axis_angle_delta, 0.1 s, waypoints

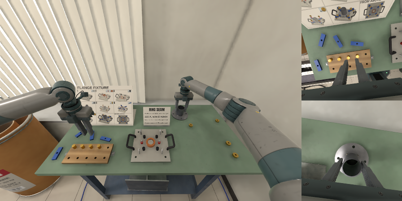R 782 -248 200, 0 0 -100, 0 -100 0, 65. L 486 341 296, 0 0 -100, 0 -100 0, 25. Base. Head 0 35. Camera 144 1 757, 81 0 -58, 0 -100 0

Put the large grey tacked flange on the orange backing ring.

right position: 0.0 0.0 0.0; rotation: 0.95 0.03 -0.30 0.3; gripper: 6.5
left position: 0.0 0.0 0.0; rotation: 0.80 0.46 0.39 0.3
base: 0.0 0.0 0.0
head: 0.2 0.0
